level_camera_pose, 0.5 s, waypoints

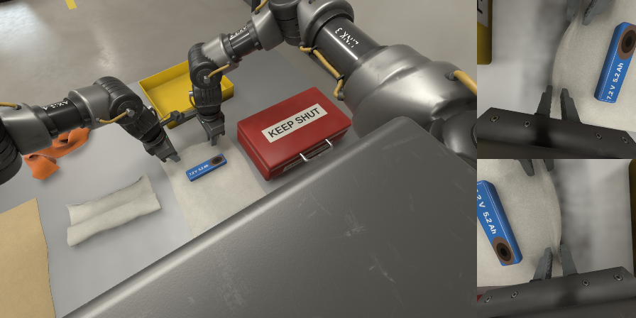R -93 629 426, -4 100 -6, -52 3 85, 17. L -213 628 361, 18 98 7, 52 -3 -86, 17. Base. Head -31 61. Camera 642, 0 87 49, 100 0 0
R477657356496600494448503585017 L447657340518598507552497414017 B500500500 E500500

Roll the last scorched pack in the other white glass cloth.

R478658355496600494448503585005 L448658339518598506552496414005
